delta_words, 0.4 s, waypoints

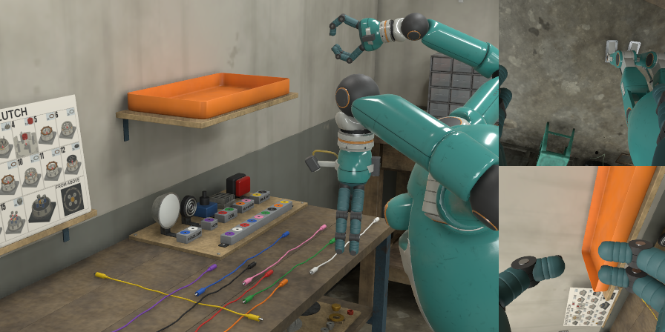R 229 181 1990, -89 20 41, 26 96 10, 27, tips 0 -23 129, 12 21 130, -12 21 130. L 177 427 1145, 0 100 0, 25 0 97, 126, tips 0 75 145, 12 -74 147, -12 -74 147. Base. Camera 752, 0 26 96, 100 0 0

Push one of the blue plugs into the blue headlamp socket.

R left 33 up 4 near 24 tipaway 12 ccw 17 tipleft 16 close 1t500500500i500500500m500500500 L right 0 B500500500
